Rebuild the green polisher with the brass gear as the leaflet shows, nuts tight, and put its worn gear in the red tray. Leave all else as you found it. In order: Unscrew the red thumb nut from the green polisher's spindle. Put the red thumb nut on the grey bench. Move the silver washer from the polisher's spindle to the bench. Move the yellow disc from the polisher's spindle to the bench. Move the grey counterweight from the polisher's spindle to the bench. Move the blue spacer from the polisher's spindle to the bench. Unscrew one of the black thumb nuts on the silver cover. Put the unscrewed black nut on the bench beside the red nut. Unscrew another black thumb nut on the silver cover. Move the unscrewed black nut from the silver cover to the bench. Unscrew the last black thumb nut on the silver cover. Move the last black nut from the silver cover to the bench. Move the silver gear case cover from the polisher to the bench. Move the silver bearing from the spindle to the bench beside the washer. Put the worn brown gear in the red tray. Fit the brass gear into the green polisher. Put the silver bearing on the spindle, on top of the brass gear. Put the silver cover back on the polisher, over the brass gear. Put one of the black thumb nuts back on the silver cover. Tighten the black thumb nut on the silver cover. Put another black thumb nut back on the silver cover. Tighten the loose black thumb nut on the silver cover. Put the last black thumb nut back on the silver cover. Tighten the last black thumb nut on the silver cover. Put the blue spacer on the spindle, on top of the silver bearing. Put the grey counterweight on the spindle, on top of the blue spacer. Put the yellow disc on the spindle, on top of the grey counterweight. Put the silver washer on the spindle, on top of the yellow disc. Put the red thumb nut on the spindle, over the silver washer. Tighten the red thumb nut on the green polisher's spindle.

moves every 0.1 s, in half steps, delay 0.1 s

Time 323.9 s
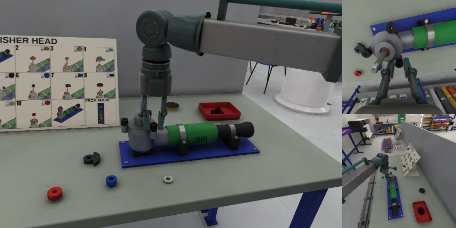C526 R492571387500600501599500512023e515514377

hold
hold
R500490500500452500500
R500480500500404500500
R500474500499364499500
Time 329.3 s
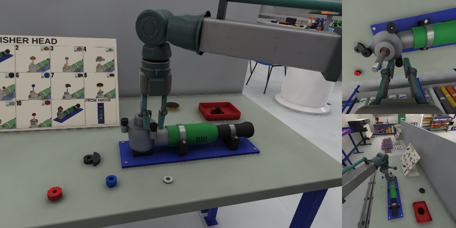C526 R492570387500600500599500513023e515514377

R500484500500406500500
R500478500500366500500
R500476500500350500500
R500478500500346500500
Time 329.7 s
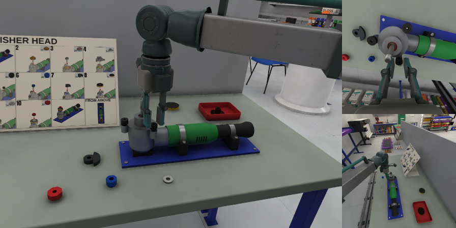C526 R492567387500600500575500566023e515511377

R500480500500344500500
R500486500500342500500
R500492500500342500500
R500498500500340500500
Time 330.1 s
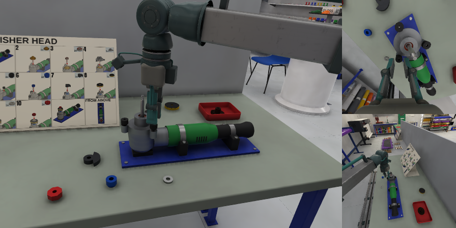C526 R492565387500600500510500599023e515509377

R500500500500340500500
R500500500501340499500
R500500500501340499500
R500500500501340499500
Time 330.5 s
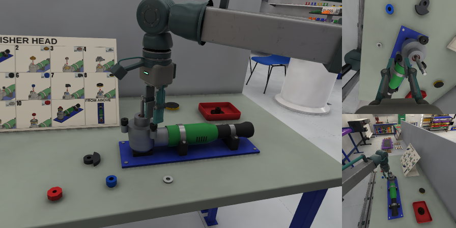C526 R492565387500600500423500564023e515509377

R500500500500340500500
R500500500500342500500
R500502500500340500500
R500516500500340500500
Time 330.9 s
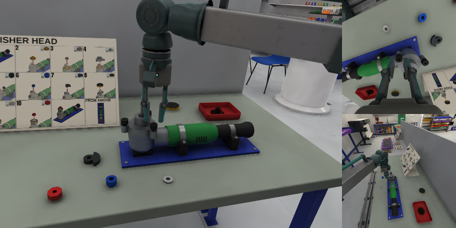C526 R492565387500600500400500493023e515509377

R500530500500344500500
R500534500500376500500
R500526500500416500492
R500516500500456500500
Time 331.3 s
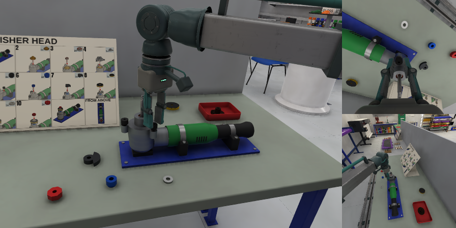C526 R492569387500600500435500424023e515512377

hold
hold
R500500500500506500500
R500502500500550500500
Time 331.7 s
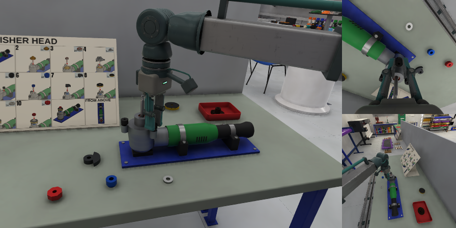C526 R492570387500600500445500416018e515514377

R500502500500598500496
R500502500500636500500
R500502500500652500500
R500502500500658500500
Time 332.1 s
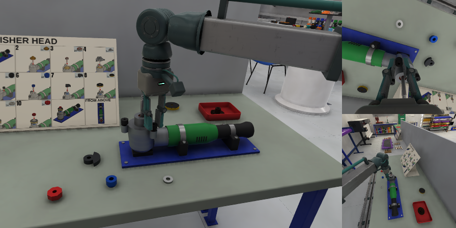C526 R492570387500600500412500453018e515514377

R500502500500662500500
R500502500500662500500
R500502500500662500500
R500502500500662500500
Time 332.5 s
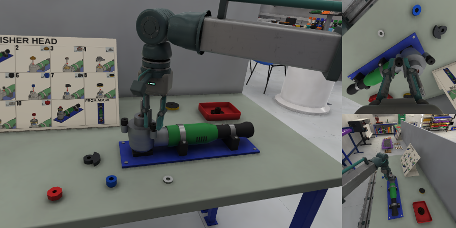C526 R492570387500600501407500538018e515514377

R500502500500662500500
R500502500500662500500
R500502500500662500500
R500502500500662500500
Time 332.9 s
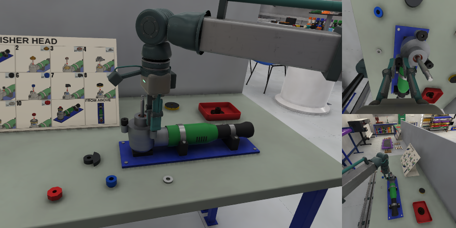C526 R492570387500600501481500598018e515514377

R500502500499664501500
R500502500499662501500
R500502500499662501500
R500502500500662500500
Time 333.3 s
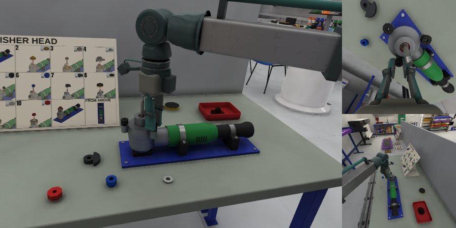C526 R492570387500600500556500583018e515514377

R500500500500654500500
R500500500500618500500
R500500500500574500510
R500500500500534500505
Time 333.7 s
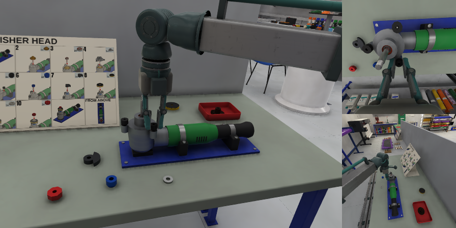C526 R492570387500600500598500520018e515514377

hold
hold
hold
hold
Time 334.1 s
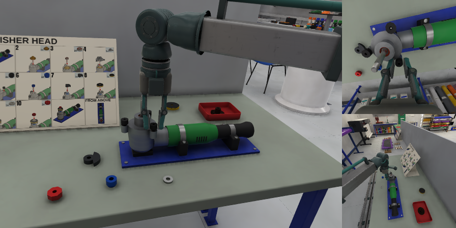C526 R492570387500600500599500511023e515514377

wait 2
R500494500500452500500
R500486500500404500500
R500480500500364500500
R501476499500348500500
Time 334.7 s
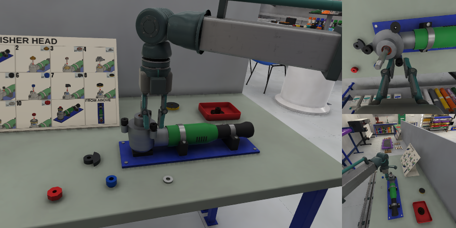C526 R492569387500600500595500530023e515513377

R500478500500344500500
R500480500500342500500
R500488500500342500500
R500494500500342500500
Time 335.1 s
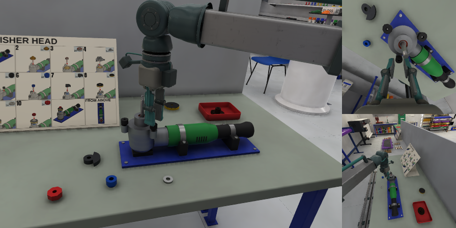C526 R492566387500600500542500591023e515510377

R500498500500344500500
R500498500500344500500
R500498500500344500500
R500500500500344500500
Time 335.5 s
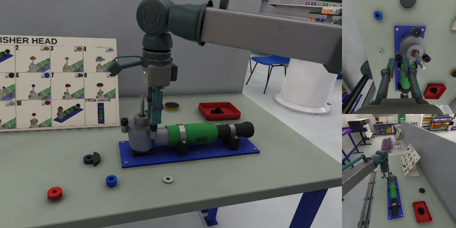C526 R492565387500600500458500591023e515509377

R500500500500344500500
R500500500500344500500
R500500500500344500500
R500502500500342500500
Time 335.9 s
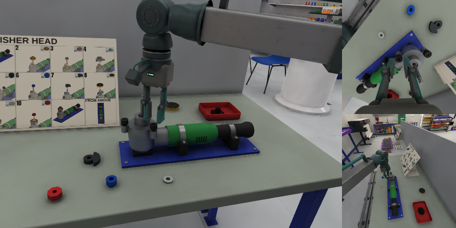C526 R492565387500600500404500528023e515509377

R500516500500340500500
R500530500500346500500
R500534500500378500500
R500526500501418501492
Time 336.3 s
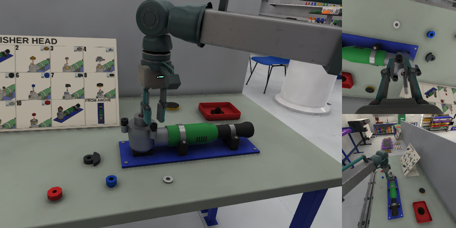C526 R492567387500600500416500446023e515511377

R500516500501456501500
hold
hold
hold
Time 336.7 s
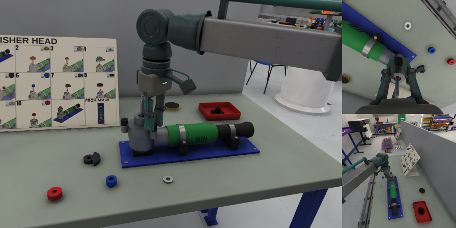C526 R492570387500600500441500419018e515514377

hold
R500500500500508500496
R500500500500548500500
R500500500500596500500
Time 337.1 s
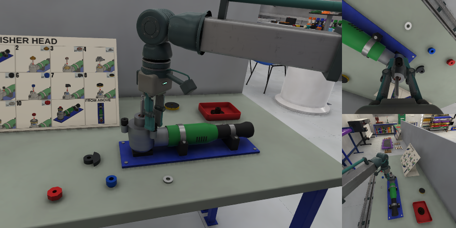C526 R492570387500600500440500420018e515514377

R500500500500634500500
R500500500500650500500
R500500500500656500500
R500500500500658500500
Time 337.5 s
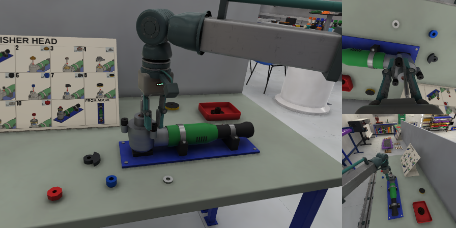C526 R492570387500600501406500466018e515514377

R500500500500660500500
R500500500499660501500
R500500500499660501500
R500500500499660501500
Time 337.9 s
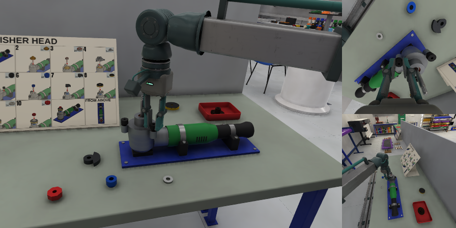C526 R492570387500600501413500550018e515514377

R500500500500660500500
R500500500500660500500
R500500500500658500500
R500500500500660500500
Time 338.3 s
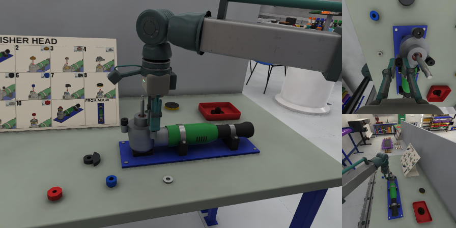C526 R492570387500600500482500598018e515514377

R500500500500660500500
R500500500500660500500
R500502500500660500500
R500502500500652500500
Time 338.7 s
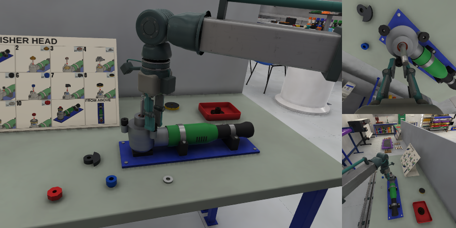C526 R492570387500600500572500569018e515514377

R500500500500614500500
R500500500500572500510
R500500500500534500505
hold
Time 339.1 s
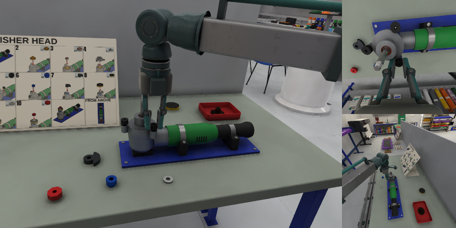C526 R492570387500600500598500518018e515514377

hold
hold
hold
hold
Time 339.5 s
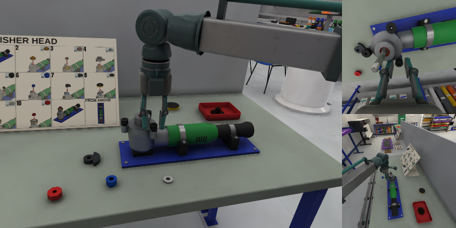C526 R492570387500600500599500512028e515514377

hold
hold
hold
R500494500500452500500
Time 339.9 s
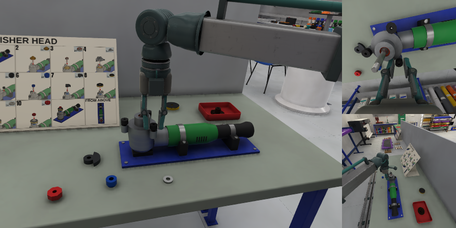C526 R492570387500600500599500512023e515514377

R501486499500404500500
R501480499500366500500
R501476499500350500500
R500478500500346500500
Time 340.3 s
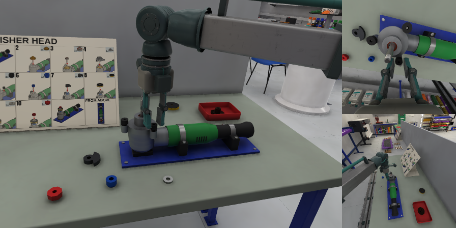C526 R492568387500600500582500557023e515512377

R499480501500344500500
R499488501500344500500
R500492500500342500500
R500498500500342500500
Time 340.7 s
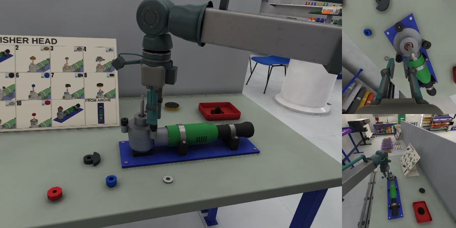C526 R492565387500600500511500599023e515510377

R500498500500342500500
R500500500500342500500
R500500500500342500500
R500500500501342499500
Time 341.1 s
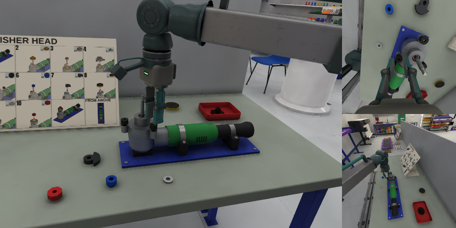C526 R492565387500600500431500573023e515509377

R500500500501342499500
R500500500500342500500
R500502500500342500500
R500516500500342500500
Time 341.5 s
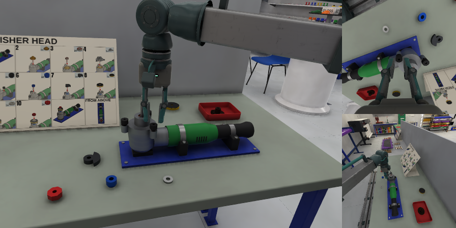C526 R492565387500600500400500495023e515509377

R500530500500346500500
R500534500500378500500
R500526500500416500492
R500516500500456500500
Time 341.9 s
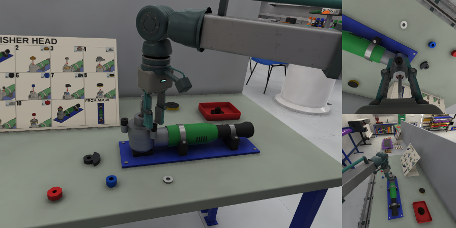C526 R492569387500600500436500423023e515513377

hold
hold
R500504500500506500500
R500504500500548500496
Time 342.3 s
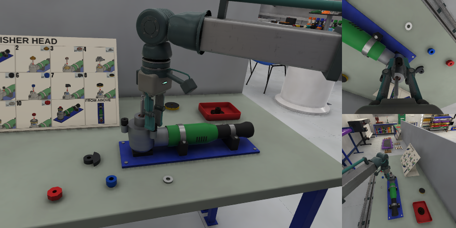C526 R492570387500600500443500418018e515514377

R500504500500596500500
R500504500500636500500
R500504500500654500500
R500504500500660500500
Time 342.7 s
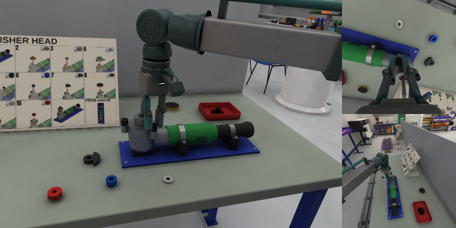C526 R492570387500600500411500454018e515514377

R500504500500662500500
R500504500500662500500
R500504500500662500500
R500504500500662500500
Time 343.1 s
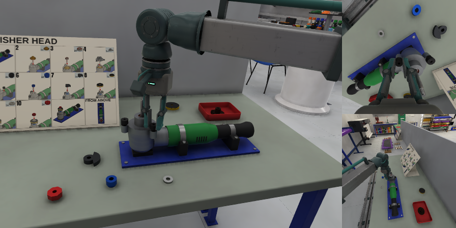C526 R492570387500600500407500538018e515514377

R500504500500662500500
R500504500500662500500
R500504500500664500500
R500504500500664500500
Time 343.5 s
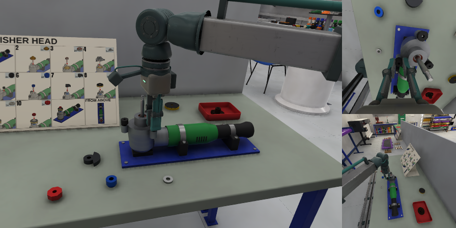C526 R492570387500600500480500598018e515514377

R500504500499664501500
R500504500500662500500
R500504500500662500500
R500504500500662500500
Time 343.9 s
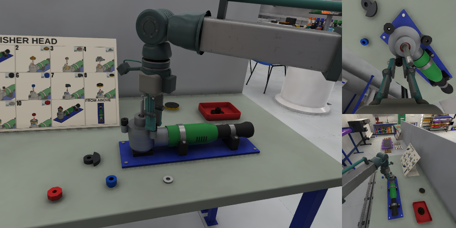C526 R492570387500600500554500584018e515514377

R501504499500656500500
R501504499500618500500
R500504500500576500510
R500504500500536500505
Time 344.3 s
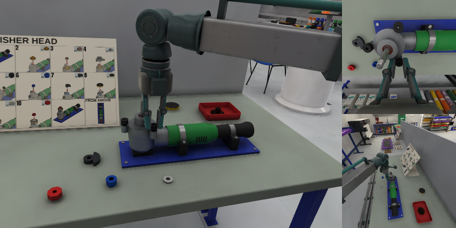C526 R492570387500600500597500523018e515514377

R500504500500516500500
hold
hold
hold
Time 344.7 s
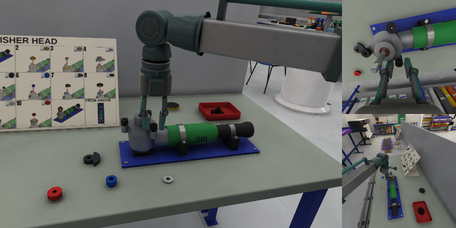C526 R492571387500600500599500513028e515514377

hold
hold
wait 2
R500492500500452500500
R500484500500406500500
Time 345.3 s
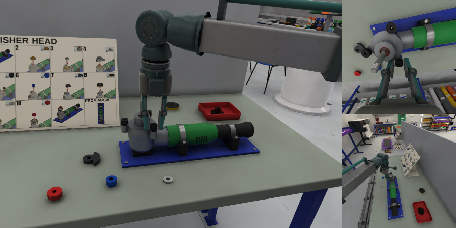C526 R492570387500600500599500517023e515514377

R500478500500366500500
R501476499500352500500
R500478500500346500500
R500480500500344500500
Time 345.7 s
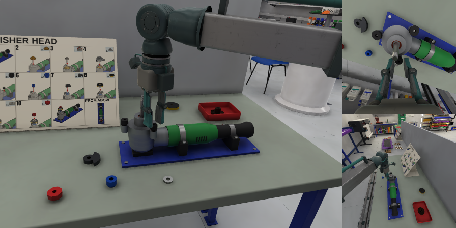C526 R492567387500600500568500573023e515512377

R500486500500342500500
R500492500500342500500
R500498500500340500500
R500500500500340500500
